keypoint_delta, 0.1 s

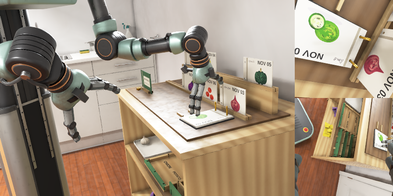R -149 202 619, 22 70 68, 62 -64 45, 126, tips 0 -75 146, 12 74 147, -12 74 147. L 194 293 935, 22 92 31, 67 -37 64, 126, tips 0 91 135, 12 -91 136, -12 -91 136. Base. Camera 390, -3 28 96, 100 10 0

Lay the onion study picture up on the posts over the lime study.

R500500500 L489502505510468518571501489t500500500i500500500m500500500 B500500500
